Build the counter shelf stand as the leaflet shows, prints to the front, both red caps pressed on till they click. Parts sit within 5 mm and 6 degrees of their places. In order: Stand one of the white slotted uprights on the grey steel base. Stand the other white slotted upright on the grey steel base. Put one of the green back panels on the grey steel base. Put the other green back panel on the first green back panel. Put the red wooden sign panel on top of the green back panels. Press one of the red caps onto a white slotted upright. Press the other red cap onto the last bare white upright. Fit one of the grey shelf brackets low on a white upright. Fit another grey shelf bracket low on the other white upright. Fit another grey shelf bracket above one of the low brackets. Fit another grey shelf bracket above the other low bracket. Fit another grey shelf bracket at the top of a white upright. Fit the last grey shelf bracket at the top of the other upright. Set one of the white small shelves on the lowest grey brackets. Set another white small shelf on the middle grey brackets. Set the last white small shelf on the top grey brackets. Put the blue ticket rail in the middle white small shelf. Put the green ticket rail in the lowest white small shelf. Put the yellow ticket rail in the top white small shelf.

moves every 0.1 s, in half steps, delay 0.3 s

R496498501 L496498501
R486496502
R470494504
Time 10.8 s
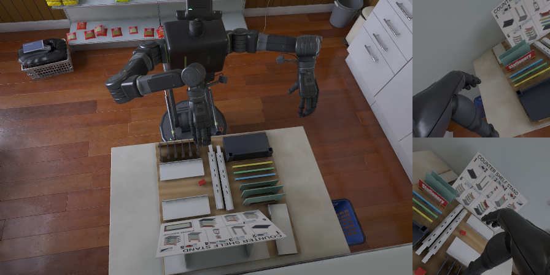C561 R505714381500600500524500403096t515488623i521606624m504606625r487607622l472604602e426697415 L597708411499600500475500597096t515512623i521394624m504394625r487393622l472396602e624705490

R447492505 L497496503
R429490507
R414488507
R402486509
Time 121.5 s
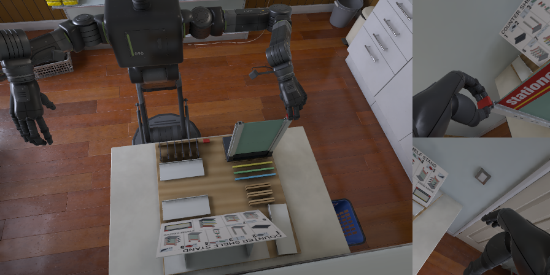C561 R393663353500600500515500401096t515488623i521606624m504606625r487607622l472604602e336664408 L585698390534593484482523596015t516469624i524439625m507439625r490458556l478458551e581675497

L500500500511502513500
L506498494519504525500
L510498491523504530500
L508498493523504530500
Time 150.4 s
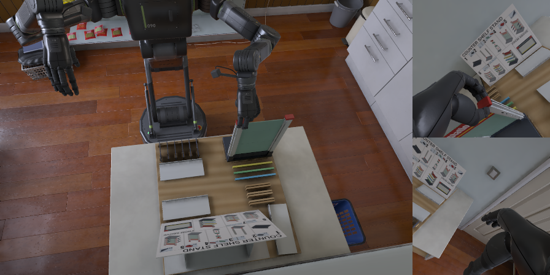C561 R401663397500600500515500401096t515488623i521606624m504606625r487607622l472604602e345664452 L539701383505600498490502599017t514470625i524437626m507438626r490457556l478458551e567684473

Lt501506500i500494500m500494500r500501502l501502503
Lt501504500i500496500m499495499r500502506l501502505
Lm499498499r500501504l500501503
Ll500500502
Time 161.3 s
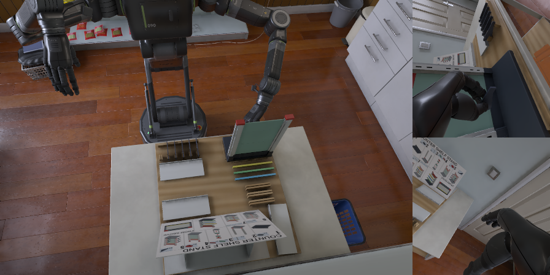C561 R401663397500600500515500401096t515488623i521606624m504606625r487607622l472604602e345664452 L567759405527582449587502549000t515459624i524447625m506446625r490457556l478458551e587694512

L515504489
L506500494
hold
hold
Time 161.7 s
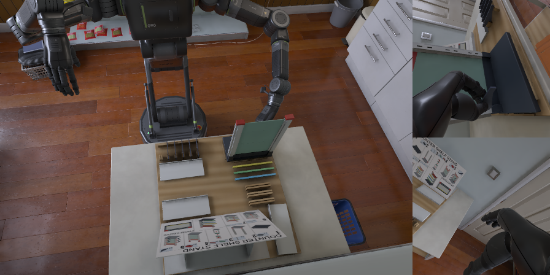C561 R401663397500600500515500401096t515488623i521606624m504606625r487607622l472604602e345664452 L580760405529581449585503553000t515459624i524447625m506446625r490457556l478458551e587696513

hold
hold
hold
L496496501
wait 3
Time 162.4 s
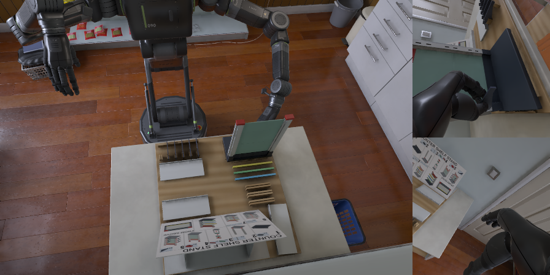C561 R401663397500600500515500401096t515488623i521606624m504606625r487607622l472604602e345664452 L581761404530580448584503553000t515459624i524447625m506446625r490457556l478458551e586697513

L503496495497506505500
L504494488495510510500
L500496487495508510500
L493496492
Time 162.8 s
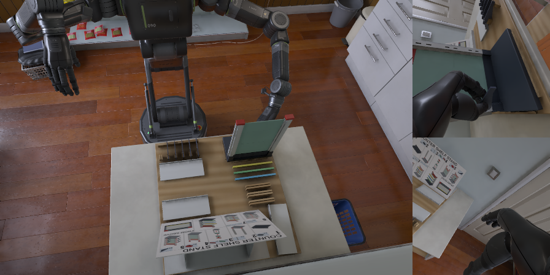C561 R401663397500600500515500401096t515488623i521606624m504606625r487607622l472604602e345664452 L580760403529580448585504552000t515459624i524447625m506446625r490457556l478458551e586697512

L490498495
L491496497500502500500
L498498501500514500500
L506498504500526500500i497511495e492508484
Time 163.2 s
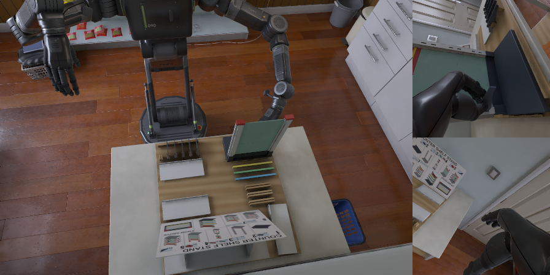C561 R401663397500600500515500401096t515488623i521606624m504606625r487607622l472604602e345664452 L580760401523580445587509549000t515459624i524447625m506446625r490457556l478458551e585700510

L513500506500534500500
L515498506500536500500
L516498503502538499500
L516496503502536499500
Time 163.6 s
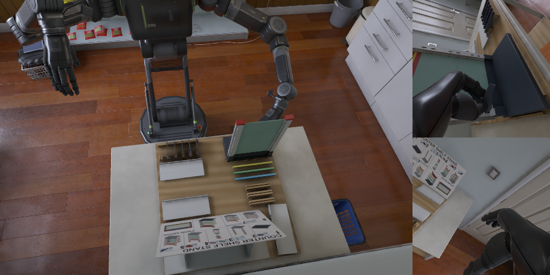C561 R401663397500600500515500401096t515488623i521606624m504606625r487607622l472604602e345664452 L581760401515580442593509536000t515459624i524446625m506447625r490457556l478458551e584702508

L511494501504524501500
L504494501509508501500
L502492499511500501500
L502492499511500501500
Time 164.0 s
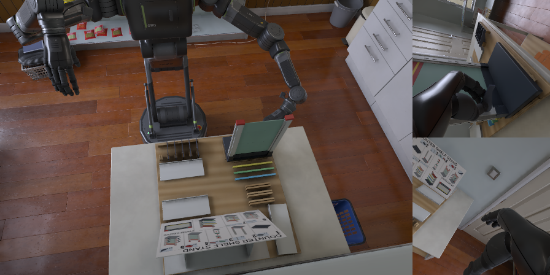C561 R401663397500600500515500401096t515488623i521606624m504606625r487607622l472604602e345664452 L583760401501581441599509514000t515459624i524447625m506447625r490457556l478458551e580704498

hold
hold
hold
hold
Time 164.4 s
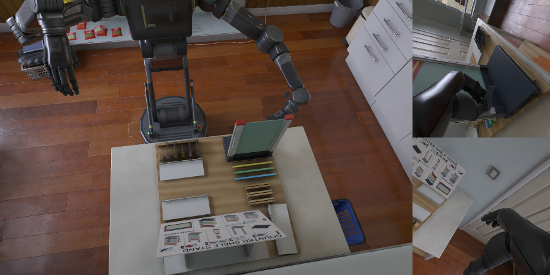C561 R401663397500600500515500401096t515488623i521606624m504606625r487607622l472604602e345664452 L584759401500585447599509514000t515459624i524447625m506446625r490457556l478458551e578702495

L501496502499502503500
L502496499
L501494497503502503500
L501494497507500502500
L499496498507500502500
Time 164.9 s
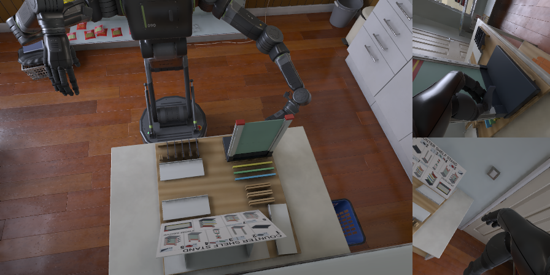C561 R401663397500600500515500401096t515488623i521606624m504606625r487607622l472604602e345664452 L584760401499585447599509513000t515459624i524447625m506446625r490457556l478458551e578703494

L498502501506500500500
L498504501
L499506503500500500500
L499504503494500500500
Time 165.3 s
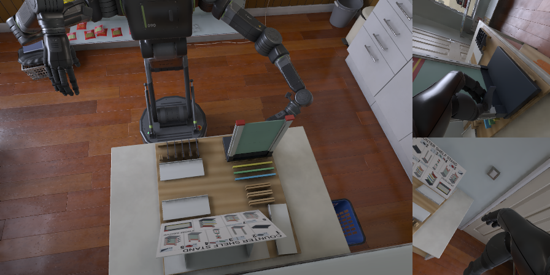C561 R401663397500600500515500401096t515488623i521606624m504606625r487607622l472604602e345664452 L584759400497586450599511513000t515459624i524447625m506446625r490457556l478458551e576702490

L499504504489500499500
hold
hold
L498496501499500498500
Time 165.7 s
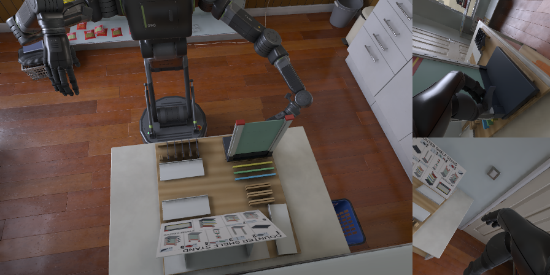C561 R401663397500600500515500401096t515488623i521606624m504606625r487607622l472604602e345664452 L584761400497586449599511513000t515459624i524447625m506446625r490457556l478458551e576703491

hold
L499498503
hold
hold
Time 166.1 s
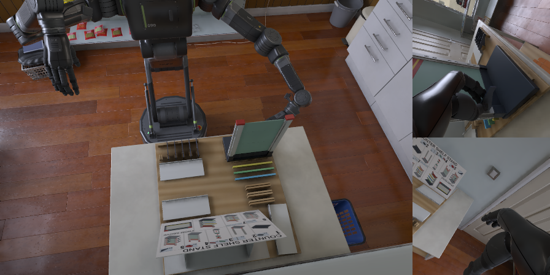C561 R401663397500600500515500401096t515488623i521606624m504606625r487607622l472604602e345664452 L584761401498584446599511512000t515459624i524447625m506446625r490457556l478458551e577703492

hold
Lt502486495i498508497m500507496
Lt501495499i499503499m500502499
Lt500501500i500499500m500499500
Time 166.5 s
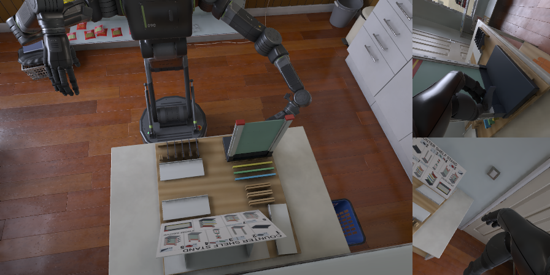C561 R401663397500600500515500401096t515488623i521606624m504606625r487607622l472604602e345664452 L584761401498584446599510512000t515459624i524447625m506446625r490457556l478458551e577704492

Lt500501500i500499500
Lt500502500i500498500m500498500
Lt500502500i500498500m500498500
Lt500505500i500495500m500495500r500501501l500501501
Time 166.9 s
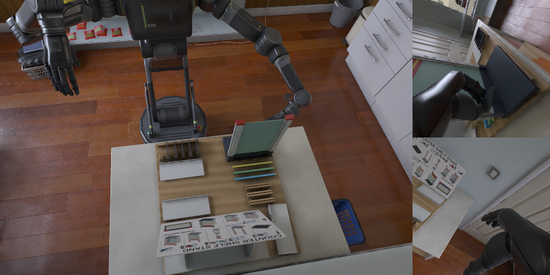C561 R401663397500600500515500401096t515488623i521606624m504606625r487607622l472604602e345664452 L584761401498584446599510512001t515461625i524445625m506445625r490457556l478458551e577704492

Lr500501502
Lr500502506l501502505
Lt500502500r500501504l501501504
Lr500501507l501501506
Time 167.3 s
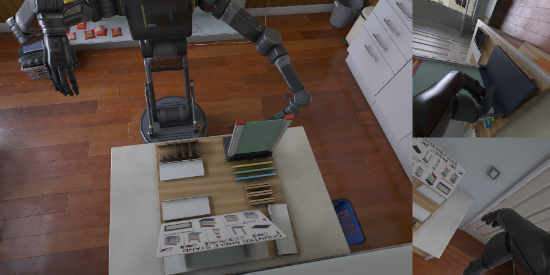C561 R401663397500600500515500401096t515488623i521606624m504606625r487607622l472604602e345664452 L584761401498584446599510512008t515464625i524442625m506441625r490457556l478459551e577704492

Lr500501505
Lr500501503l500501503
Lr500500502
Lr500500501l500500501
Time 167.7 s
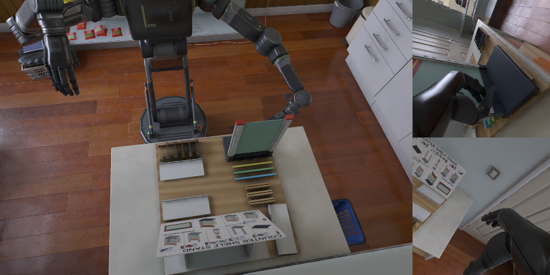C561 R401663397500600500515500401096t515488623i521606624m504606625r487607622l472604602e345664452 L584761401498584446599510512013t515467625i524440625m506439625r490459564l479461558e577704492

hold
L499494503
L497486505
L497476509
L496468514
L497460518
L496454520e523476532
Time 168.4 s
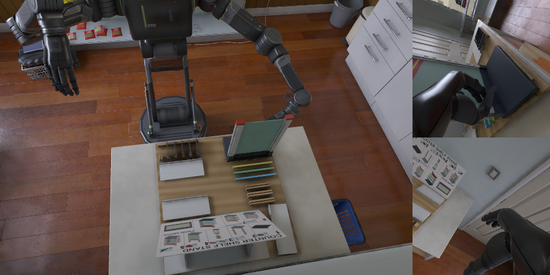C561 R401663397500600500515500401096t515488623i521606624m504606625r487607622l472604602e345664452 L584760401498584446599510512013t515467625i524440625m506439625r490460566l479461559e578703494

L494454525e525474536
L485464532497500499500
L474474542494502496500
L461486559492502494500
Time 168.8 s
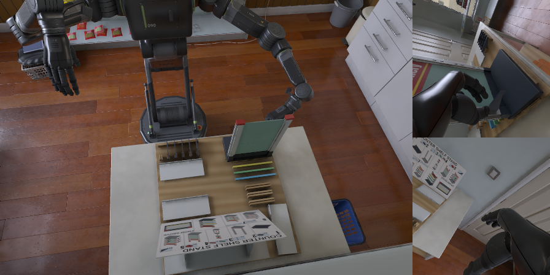C561 R401663397500600500515500401096t515488623i521606624m504606625r487607622l472604602e345664452 L584752404498584446599510513013t515467625i524440625m506439625r490460566l479461560e582698501

L447492574491502490500
L431496586488504489500
L419500588487504487500
L412506586487504485500
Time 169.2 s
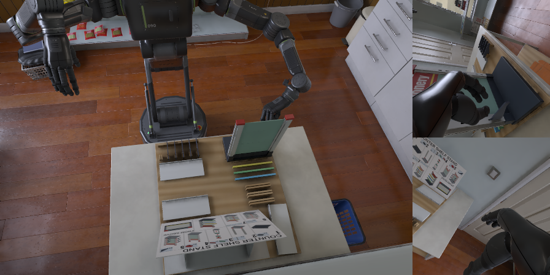C561 R401663397500600500515500401096t515488623i521606624m504606625r487607622l472604602e345664452 L578748414501582443599507512013t515467625i524440625m506439625r490460566l479461560e588694517

L407510575487506485500
L400512560487508485500
L397512538489508485500
L401512514491506486500
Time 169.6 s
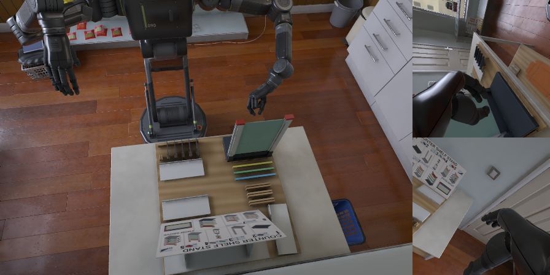C561 R401663397500600500515500401096t515488623i521606624m504606625r487607622l472604602e345664452 L563749431508577436600498510013t515467625i524440625m506439625r490460566l479461560e590683534

L405510491494506487500
L404512471496506489500
L402512452496504489500e489570422
L402510440499502492500
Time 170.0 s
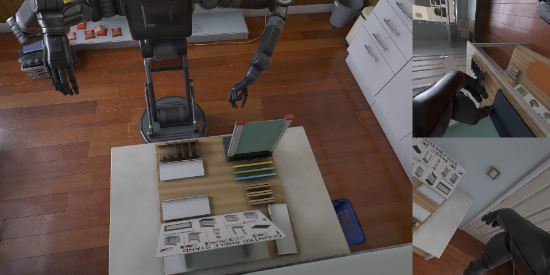C561 R401663397500600500515500401096t515488623i521606624m504606625r487607622l472604602e345664452 L543751437512571430599488506013t515467625i524440625m506439625r490460566l479461560e590685533

L407508434502502493500
L408510431503500497500
L410510431504498501500
L409510433506498504500
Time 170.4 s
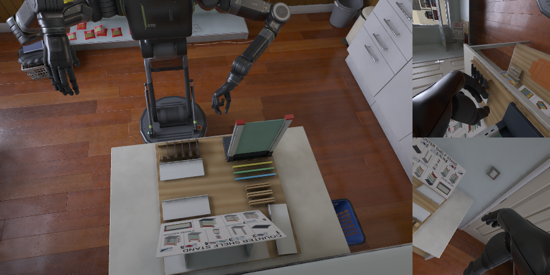C561 R401663397500600500515500401096t515488623i521606624m504606625r487607622l472604602e345664452 L524754427515569429598481503013t515467625i524440625m506439625r490460566l479461560e586700516

L405508436508496506500
L400510440509494508500
L402510444509494510500
L401512448511492513500
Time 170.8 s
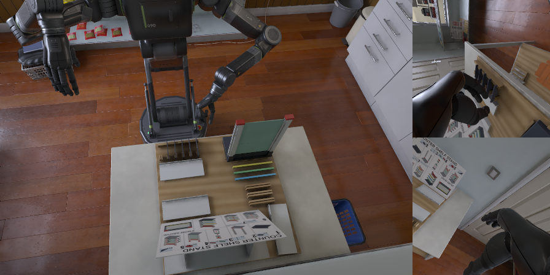C561 R401663397500600500515500401096t515488623i521606624m504606625r487607622l472604602e345664452 L506756413515572432598482503013t515467625i524440625m506439625r490460566l479461560e574713496

L402514452511490515500
L406516457511490515500
L413518461511490515500
L428520467509492514500
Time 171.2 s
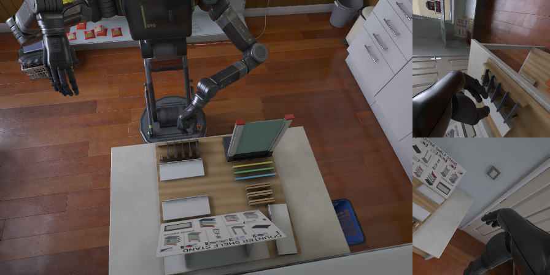C561 R401663397500600500515500401096t515488623i521606624m504606625r487607622l472604602e345664452 L485759401513578439599489507013t515467625i524440625m506439625r490460566l479461560e558720480

L445524474506494513500
L467524482503496508500
L483522487502496506500
L494514494
